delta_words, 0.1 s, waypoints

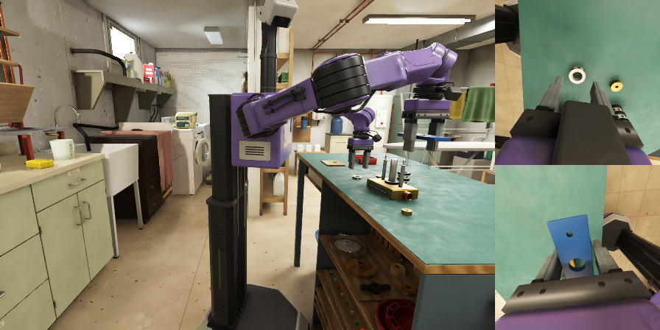R 461 98 666, 0 100 0, -99 0 -12, 58. L 488 246 1080, 0 100 0, 99 0 12, 55. Base. Camera 307, 0 22 98, 100 0 0

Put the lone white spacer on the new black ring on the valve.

R away 1 tipaway 0 close 4 L down 40 tipaway 0 B500500501
